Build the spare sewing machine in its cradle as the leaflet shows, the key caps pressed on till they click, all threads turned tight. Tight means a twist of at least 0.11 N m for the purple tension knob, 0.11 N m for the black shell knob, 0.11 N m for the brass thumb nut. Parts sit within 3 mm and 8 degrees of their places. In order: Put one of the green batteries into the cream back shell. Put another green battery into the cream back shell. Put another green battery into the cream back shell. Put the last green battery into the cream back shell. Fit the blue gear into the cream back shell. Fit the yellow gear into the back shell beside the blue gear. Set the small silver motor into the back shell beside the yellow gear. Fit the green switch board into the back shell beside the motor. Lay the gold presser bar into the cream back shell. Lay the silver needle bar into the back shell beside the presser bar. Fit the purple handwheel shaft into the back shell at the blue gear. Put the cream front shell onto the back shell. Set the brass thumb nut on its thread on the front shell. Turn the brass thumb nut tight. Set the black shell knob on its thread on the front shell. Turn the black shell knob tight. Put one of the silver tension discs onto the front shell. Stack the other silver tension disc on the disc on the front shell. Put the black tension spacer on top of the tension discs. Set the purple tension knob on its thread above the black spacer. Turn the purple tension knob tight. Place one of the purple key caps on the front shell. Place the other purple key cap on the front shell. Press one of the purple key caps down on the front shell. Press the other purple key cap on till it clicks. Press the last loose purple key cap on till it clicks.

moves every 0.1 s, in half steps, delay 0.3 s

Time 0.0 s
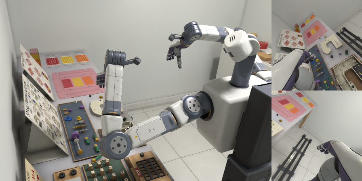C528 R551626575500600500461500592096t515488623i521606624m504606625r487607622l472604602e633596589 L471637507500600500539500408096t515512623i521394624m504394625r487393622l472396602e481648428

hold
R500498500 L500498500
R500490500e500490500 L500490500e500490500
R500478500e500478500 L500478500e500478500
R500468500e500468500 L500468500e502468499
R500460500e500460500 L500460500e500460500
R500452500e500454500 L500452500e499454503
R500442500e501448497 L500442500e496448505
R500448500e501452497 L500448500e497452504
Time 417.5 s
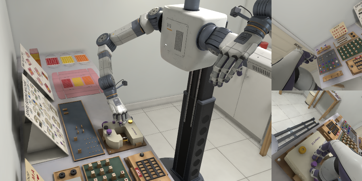C528 R482695529500600500561500421023t515527624i524566625m506565625r490542561l478540555e455620623 L567578430500600500585500553096t515512623i521394624m504394625r487393622l472396602e643589452

R500478500t502519495i499492498m500493497r500501498l500501498
R500468500t502520494i499490498m499492497l501500497
R500466500t501512496i499494499m500495498r500500497l501500498
R500472500t498486505i501505502m500506503r500500502l500500502
R500484500r500500502l500500502
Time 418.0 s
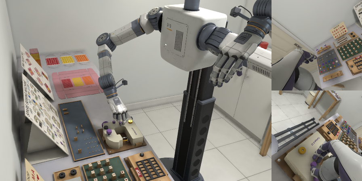C528 R482692530500600500561500421006t516539621i523561624m506560623r490541563l479540557e454619624 L566578430500600500585500553096t515512623i521394624m504394625r487393622l472396602e643589452

R500494500t499486504r500500502
Rr500500502l500500502
Rr500500502
Rt500499500
Rt509503500i501509501m500503501r500500501
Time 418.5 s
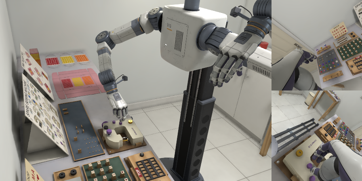C528 R482688530500600500561500421019t515530624i523564625m506564625r490541564l479539558e454617625 L567578430500600500585500553096t515512623i521394624m504394625r487393622l472396602e643589452

Rt534519494i503530500m500517504r500499512l500500502
Rt548538480i503561486m500550501r498515542l498504524
Rt540552464i502560478m499575483r493563551l489533544
Rt508556456i500541477m498566473r493597522l485571531
Rt491539469i499518486r495585489l484575502
Rt495516484i500507493m499509493r499536486l489546485
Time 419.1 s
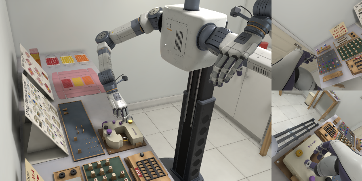C528 R482688530500600500561500421036t558555613i527611621m506600630r489545597l476539575e454617625 L566578430500600500585500553096t515512623i521394624m504394625r487393622l472396602e643589452

Rt499503497i498497503m500495505r500508494
Rt499488509i492470521m499461521r501485510l499501498
Rt489475514i491437527m500415507r503440513l503470514
Rt477462510i494421516m501407471r506409483l512431502
Rt466456496i498439502m502438452r506425451l515427473
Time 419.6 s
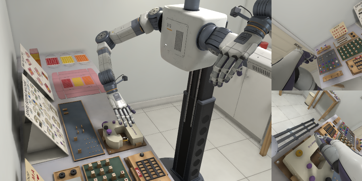C528 R482688530500600500561500421026t562600576i525637604m504645610r483637606l461619590e454617625 L567578430500600500585500553096t515512623i521394624m504394625r487393622l472396602e643589452

Rt475468493i501469496r504466451l509455458
Rt486483493i501491498m501496487l506488469
Rt494494497i500496499m501499494r500500493l503500488
Rt498498498i500496499m500500495l501500496
R498502501492500488500t497498499i500498499
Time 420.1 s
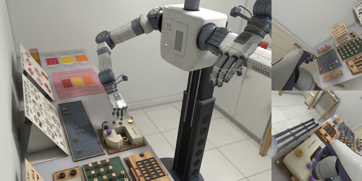C528 R482688530500600500561500421000t526548583i517551625m506543580r490540570l476539567e454617625 L566578430500600500585500553096t515512623i521394624m504394625r487393622l472396602e643589452

R496506502481500476500t498499499i500499500
R491510505474500466500
R488510504471500461500
R492516502477500469500
R496522502487500484500
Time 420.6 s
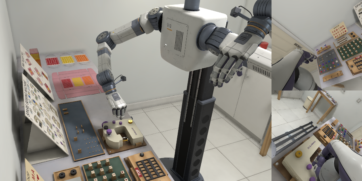C528 R482688529510599492561487422000t521545580i517548624m506543574r490540566l478539560e456621629 L567578430500600500585500553096t515512623i521394624m504394625r487393622l472396602e643589452

R502518499495500496500
hold
hold
hold
hold
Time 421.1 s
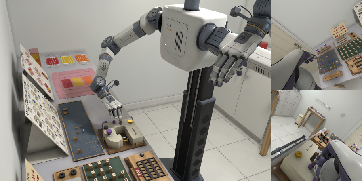C528 R481692529527594479557467425000t521545580i517548625m506543574r490540566l478539560e461627631 L567578430500600500585500553096t515512623i521394624m504394625r487393622l472396602e643589452

R498504501
R500510500
R500514500
R500518500
R499522503
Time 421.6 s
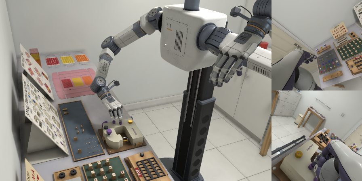C528 R481693529527594479557467425000t521545580i517548625m506543574r490540566l478539560e462628631 L566578430500600500585500553096t515512623i521394624m504394625r487393622l472396602e643589452

R499524503
R499528503
hold
hold
hold
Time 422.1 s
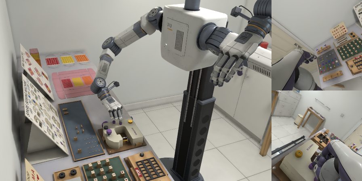C528 R481693529528594478557466425000t521545580i517548624m506543574r490540566l478539560e462628630 L567578430500600500585500553096t515512623i521394624m504394625r487393622l472396602e643589452

R499534503
R499538503
R499540503
R500542504
hold
Ri500502501
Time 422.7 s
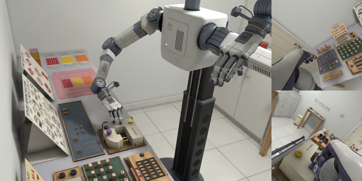C528 R481693529528593478556465425000t521545580i517547624m506543574r490540566l478539560e462629630 L567577431500600500585500553096t515512623i521394624m504394625r487393622l472396602e643589452

hold
R500544504
Ri499503501
hold
hold
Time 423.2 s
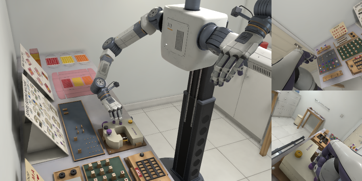C528 R481693529528593478556465425000t521544580i518547624m506543574r490540566l478539560e462629630 L567577431500600500585500553096t515512623i521394624m504394625r487393622l472396602e643589452

R497500499
R499494503
R502478499
R504468500
R503470501i500499500
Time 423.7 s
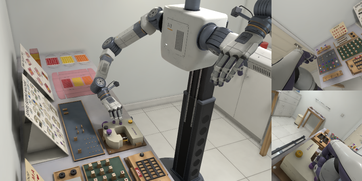C528 R481692529527594479557467425000t521544580i517549625m506543574r490540566l478539560e462628631 L567578430500600500585500553096t515512623i521394624m504394625r487393622l472396602e643589452

hold
Ri500499500
Ri500499500
hold
hold
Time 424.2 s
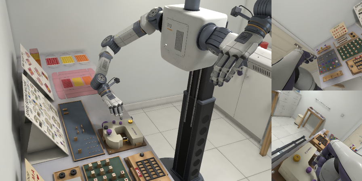C528 R481688529527594479557467425000t521544580i517549625m506543574r490540566l478539560e461626632 L567577430500600500585500553096t515512623i521394624m504394625r487393622l472396602e643589452

hold
R503500501
hold
R500500500
hold
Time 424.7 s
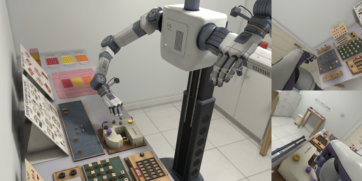C528 R481688529527594479557467425000t521544580i517548624m506543574r490540566l478539560e461626632 L567578430500600500585500553096t515512623i521394624m504394625r487393622l472396602e643589452

hold
R482502505
R465506507
R454510510
R457514509
R471518506
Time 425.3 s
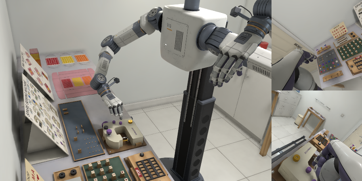C528 R479688530527594479557467425000t521544580i517548624m506543574r490540566l478539560e461626632 L567578430500600500585500553096t515512623i521394624m504394625r487393622l472396602e643589452

R488520504e501502493
R498514501
hold
hold
hold
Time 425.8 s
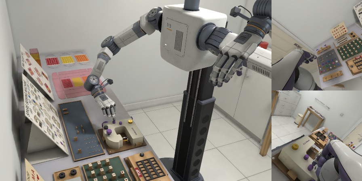C528 R472692531527594479557467425000t521544580i517548624m506543574r490540566l478539560e461626631 L566578430500600500585500553096t515512623i521394624m504394625r487393622l472396602e643589452

hold
hold
R497500499
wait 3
R500504500
R500508500
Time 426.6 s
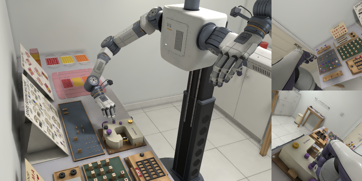C528 R472692531527594479557467425000t521544580i517548624m506543574r490540566l478539560e461626631 L566578430500600500585500553096t515512623i521394624m504394625r487393622l472396602e643589452

R500514500
R501516502
R501520502
R499524503
R499528503
R499530503
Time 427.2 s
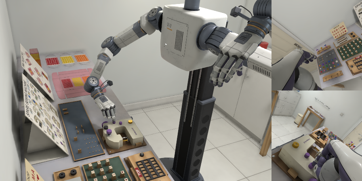C528 R472693531527594479557466425000t521544580i517548625m506543574r490540566l478539560e461627630 L567578430500600500585500553096t515512623i521394624m504394625r487393622l472396602e643589452

hold
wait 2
R499536503
R499540503
hold
R500542504i500501500
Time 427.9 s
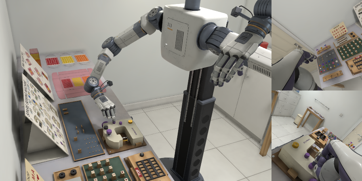C528 R472693531528593478556465425000t521544580i517547624m506543574r490540566l478539560e462628630 L567578430500600500585500553096t515512623i521394624m504394625r487393622l472396602e643589452

R499544503
hold
hold
Ri499500500
hold
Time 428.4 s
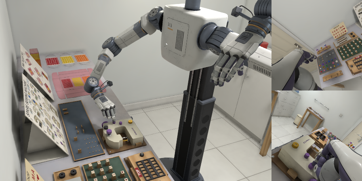C528 R472693531528593477556465425000t521544580i518548624m506543574r490540566l478539560e462628629 L568577431500600500585500553096t515512623i521394624m504394625r487393622l472396602e643589452

hold
R497504499
R499496503
R502462499509500509500
R506424499514500518500
R507396496523500531500i500499500e448414500
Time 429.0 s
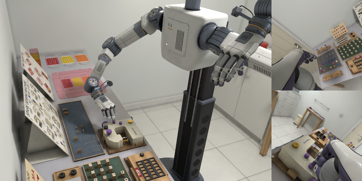C528 R472693531528594479557466425000t521544580i517548624m506543574r490540566l478539560e461628630 L567578430500600500585500553096t515512623i521394624m504394625r487393622l472396602e643589452

R511400495530500536500
R505422493526500534500i500500501
R502450495519500524500
R499476498510500511500
R500490500504500503500
